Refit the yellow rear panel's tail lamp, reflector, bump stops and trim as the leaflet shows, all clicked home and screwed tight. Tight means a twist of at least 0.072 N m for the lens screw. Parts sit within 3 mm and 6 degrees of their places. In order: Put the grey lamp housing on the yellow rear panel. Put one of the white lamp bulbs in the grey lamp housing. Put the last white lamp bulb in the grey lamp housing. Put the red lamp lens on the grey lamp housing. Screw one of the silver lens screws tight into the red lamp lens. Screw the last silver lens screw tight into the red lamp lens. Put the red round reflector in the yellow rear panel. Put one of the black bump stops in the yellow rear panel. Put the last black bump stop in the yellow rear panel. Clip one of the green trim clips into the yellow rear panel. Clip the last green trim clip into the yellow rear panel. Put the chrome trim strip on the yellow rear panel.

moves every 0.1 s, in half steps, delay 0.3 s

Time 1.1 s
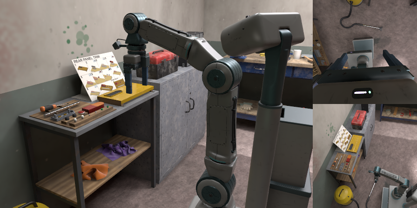C519 R481567498500600500542500591110e549543451

hold
R500496500
R500488500e500488500
R500478500e500476500
R500466500e502464499
R500456500e500458500
R500448500e497456502
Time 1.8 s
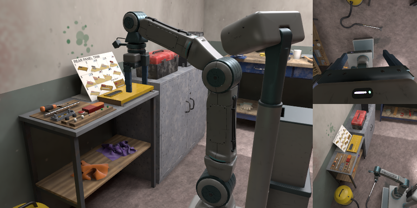C519 R481565498500600500542500591110e549542452

R500450500e497458502
R500456500e498458501
R500458500e500458500
R500458500e500458500
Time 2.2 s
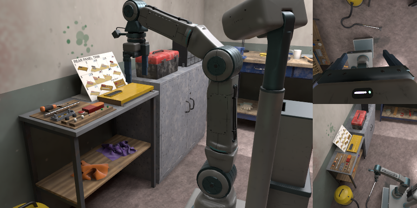C519 R481554498500600500542500591110e548531452

R500456500e500458500
R500456500e500458500
R500458500e500458500
R500460500e500458500
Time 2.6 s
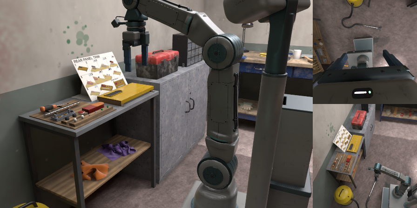C519 R481546497500600500542500591110e548525452

R500458500e500458500
R500458500e500458500
R500460500e500458500
R500462500e502458499
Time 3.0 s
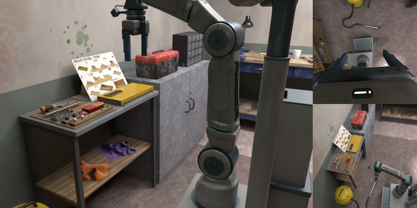C519 R481537497500600500542500591110e548516452

R500458500e500458500
R500456500e500458500
R500458500e500458500
R501464502e502458499
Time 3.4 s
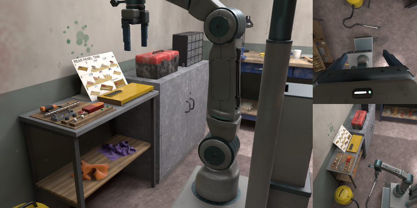C519 R481527497500600500542500591110e548504452

R501472502e505458496
R500482500e503472498
hold
hold
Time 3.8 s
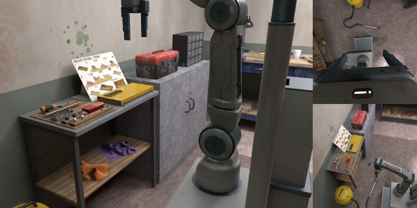C519 R481520498500600500542500591110e548498452

hold
hold
hold
B500500497
B501500490
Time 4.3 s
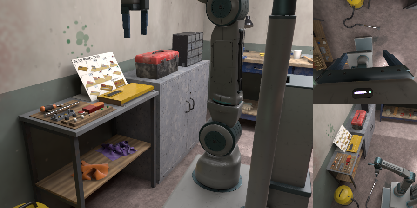C519 R481518498500600500542500591110e549494451

B502500480
B503500470
R501500502 B504500462
B505500455
B505500448
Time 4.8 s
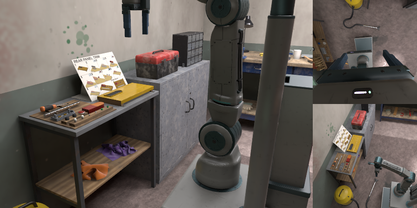C519 R482518500500600500544500590110e549494452

B506500441
R501500502 B507500434
B507500429
B508499424
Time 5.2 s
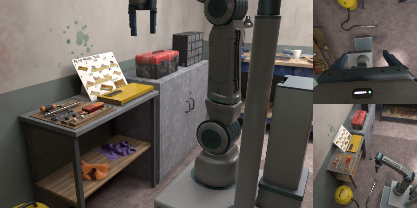C519 R489518511500600500555500583110e548494455

B508499420
B508499417
B508499416
B509499415
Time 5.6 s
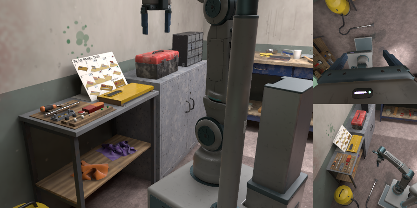C519 R502518526500600500571500570110e548494459

B509499415
B509499416
B509499418
B508499421
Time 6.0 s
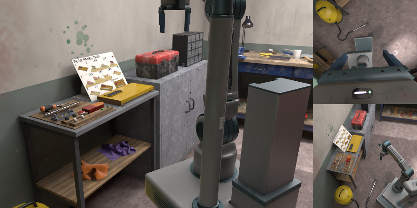C519 R521518541500600500586500551110e550494465

B508499424
B507499429
B507499435
B506499442
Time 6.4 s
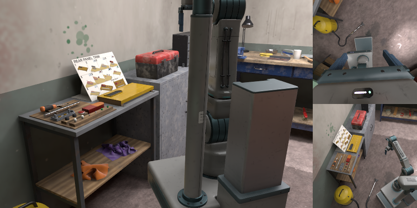C519 R545518551500600500597500526110e553494470

B505500448
B504500455
B504500463
B503500472
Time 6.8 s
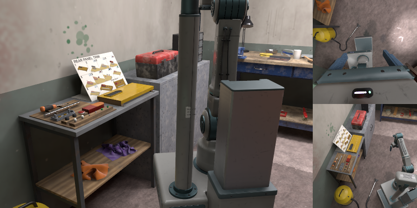C519 R562518554500600500600500509110e555494473

R498500501 B502500480
B501500489
R497498500 B502500494
B506500490
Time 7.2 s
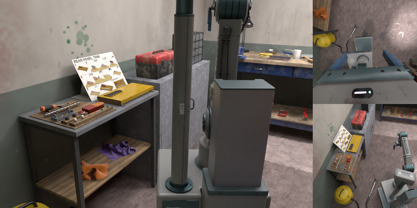C519 R573518555500600500600500498110e557494474

B514499478
R504502502 B522499464
B530498453
B536498444
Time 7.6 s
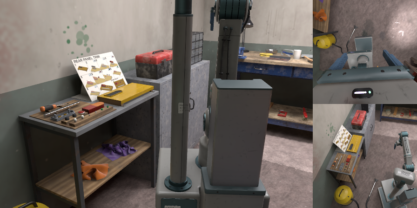C519 R575518555500600501600500495110e558494476

B541497436
B545497430
B547497425
R503500500 B548496424
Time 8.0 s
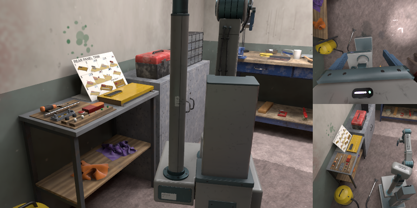C519 R592518565500600500598500479110e563494491

B548496423
B547496426
B544497432
B539497438
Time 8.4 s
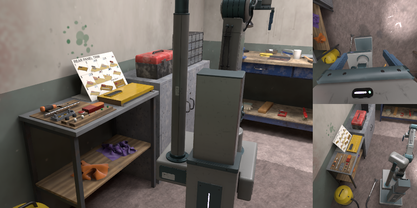C519 R619518573500600500591500458110e574494509

B534498447
B528498457
R497498500 B520499469
B512499481
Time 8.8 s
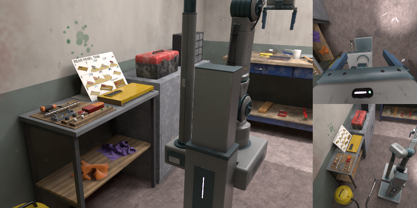C519 R644518576500600500580500440110e586494521

R496498498
R497500500 B502499501
B505499506
B509499512
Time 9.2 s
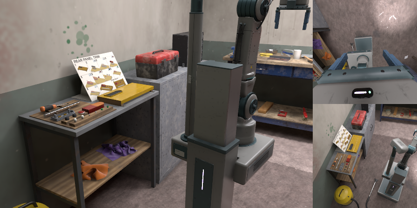C519 R654518577500600500575500434110e591494525

B513500521
B516500529
B520500534
B523500540
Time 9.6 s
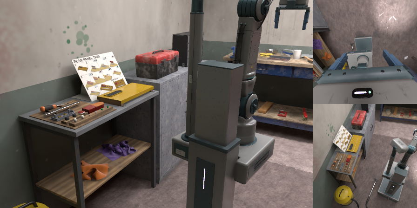C519 R654518580500600500577500436110e593494528

R500500503 B527501547
B530501555
B533502560
B536502564
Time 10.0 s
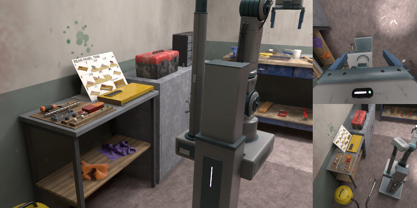C519 R654518593500600500582500443110e597494537

B539503568
B542503571
B544504575
B546504578
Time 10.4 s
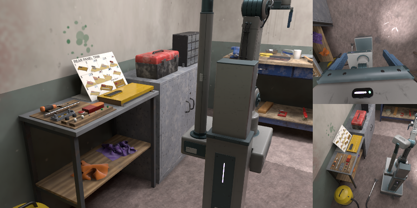C519 R648518615500600500590500457110e602494551

B548505580
B550505581
B552505583
B553505584
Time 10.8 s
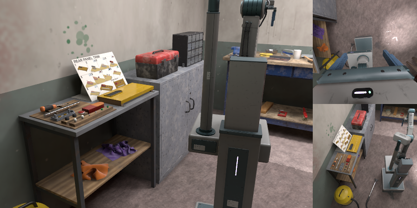C519 R636518643500600500597500477110e605494571

B554506585
B555506586
B556506585
B556506584
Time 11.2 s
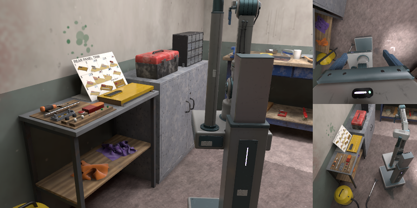C519 R615518672500600500600500501110e602494594

B556506585
B556506584
B555506584
B555505583
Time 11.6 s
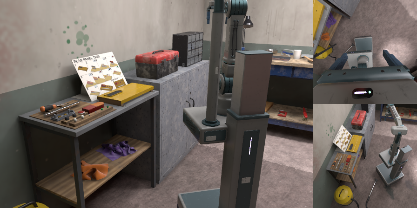C519 R590518693500600500597500524110e597494611

R499500498 B554505582
B553505581
B551505580
B550505576
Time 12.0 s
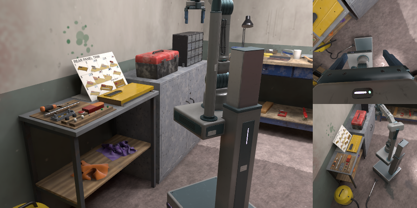C519 R557518709500600500588500548110e584494632

B548505573
B547504570
B545504565
B542504561
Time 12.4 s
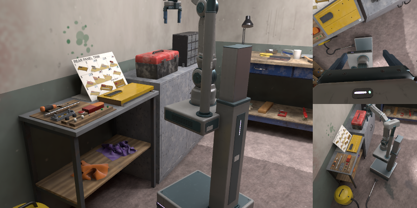C519 R522518716500600500573500568110e567494648

B539503557
B536503551
B534502546
R501500502 B531502542
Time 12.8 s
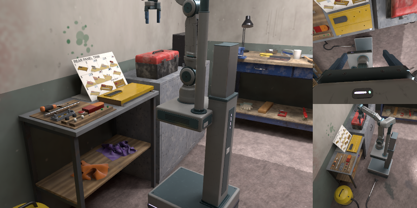C519 R491518715500600500556500583110e550494659

B528502537
B525501533
B521501526
B518501521
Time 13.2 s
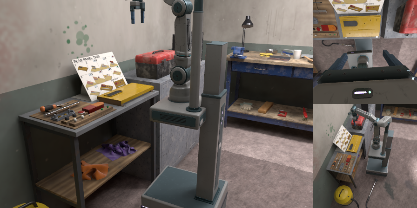C519 R465518709500600500541500591110e532494664

B514501519
B511501514
R501500502 B507500509
B504500505
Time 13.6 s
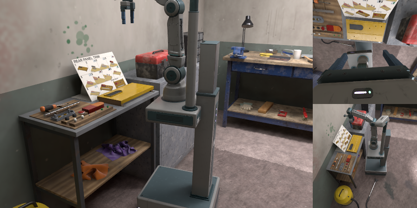C519 R453518705500600500532500595110e524494666

hold
hold
hold
R490510490500496500460 B500500500
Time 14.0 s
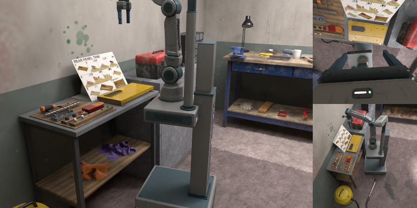C519 R449518704500600500530500595110e522494667

R480522478500490500500
R463538460500480500500
R450552446500474500500
R441562437500470500500
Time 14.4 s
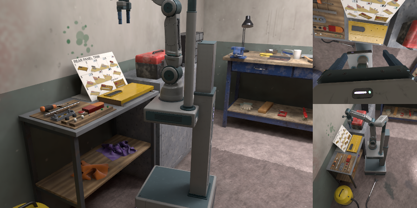C519 R448520703500600500528500596083e522494666

R438566434500468500500
R438566431500468500500
R437566433500468500500
R437566433498468501500
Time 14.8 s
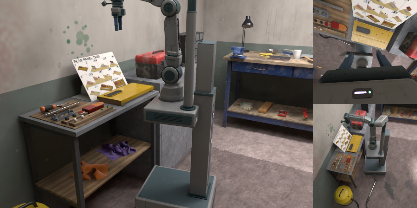C519 R437531691500600500509500600070e519494666

R437566433498468501500
R438566431498468501500
R437566433500468500500
R437566433500468500500
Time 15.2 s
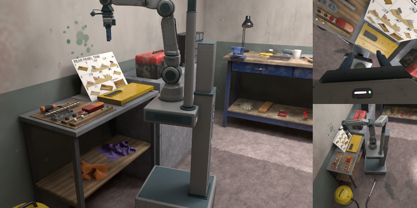C519 R424545676500600500485500599070e511495666

R437566433498468501500
R437566433498468501500
R437566433500468503500
R437566433501468502500
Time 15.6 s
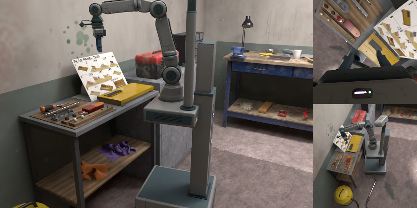C519 R413558663501600500465500594070e501497666

R438566431500468500500
R437566433498470501500
R435566434498470501500
R437566433498468501500
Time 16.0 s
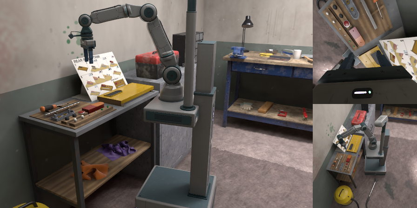C519 R398574646500600501442500581070e482504663

R437566433500468500500
R439564436500470500500
R445558439498472501500
R457544455500478503500
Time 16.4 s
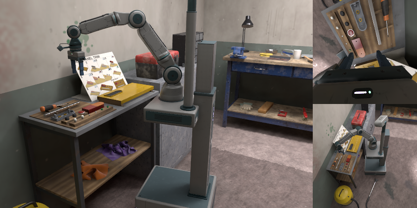C519 R385588631501600500424501565070e465515658

R472528471500486503500
R487512487
R498504497500498500500
hold
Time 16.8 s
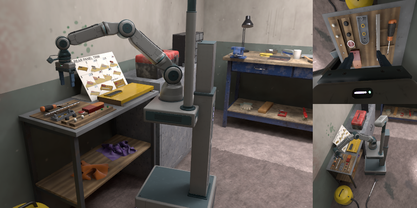C519 R375600620501600500414500550070e454526653

hold
hold
hold
R498498501
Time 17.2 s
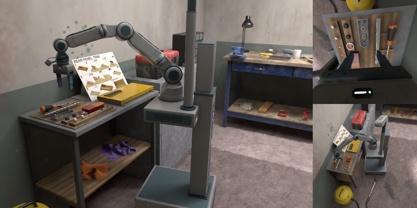C519 R374601619500600500413500549070e454526653

hold
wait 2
R503512500500500500460
R502530499500500500460
R502556499500502500460
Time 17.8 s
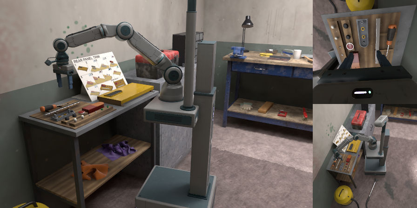C519 R374600619500600500413500549070e454526653

R502576499500502500479
R503586498
R502582496
R502562496
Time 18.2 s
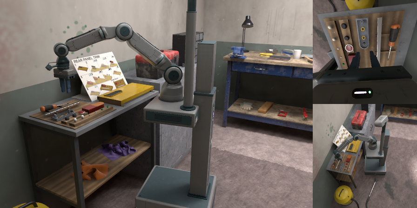C519 R374609619500600500413500550017e453527653

R502540499
R502518499
hold
hold
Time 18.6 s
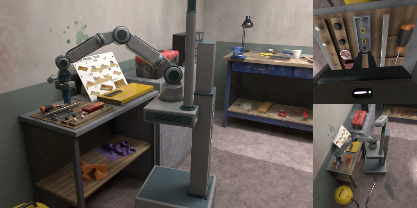C519 R374624618500600500413500550016e449532652

hold
R500512500
R500524500
R500530500500502500500
R500526500
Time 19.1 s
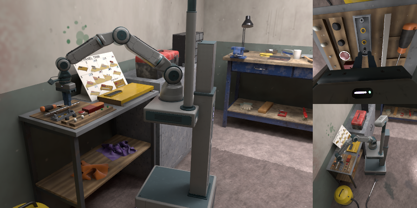C519 R375626618500600500413500550016e448533651

R502530499
R500536500
R500536500
R500528500
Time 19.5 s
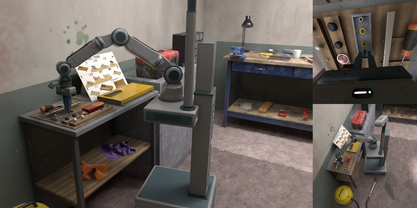C519 R375632618500600500414500550016e447535651

R501516502
R501506502
hold
R500500500
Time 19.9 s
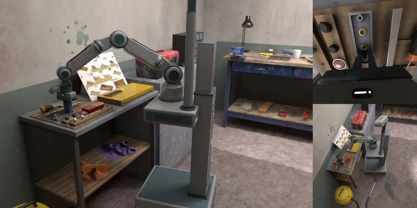C519 R375639618500600500414500550016e445538651

R500500500500500500484
hold
hold
hold
R500498500
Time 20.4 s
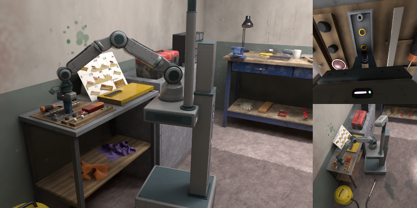C519 R375639618500600500414500550011e445538651

R500482500
R500464500
R502458503
R506462508
R515454519
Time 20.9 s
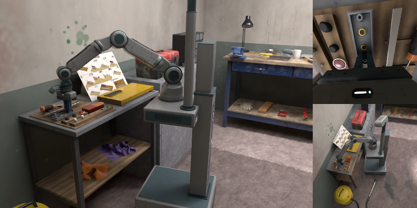C519 R375635618500600500414500550011e446536651

R524444534
R538448554
R551466572
R561484584
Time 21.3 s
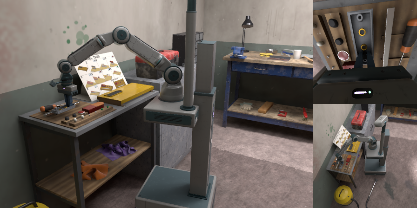C519 R377627621500600500414500550011e449532652

R566494591500498500500
R567498592
R567498592
R567500592
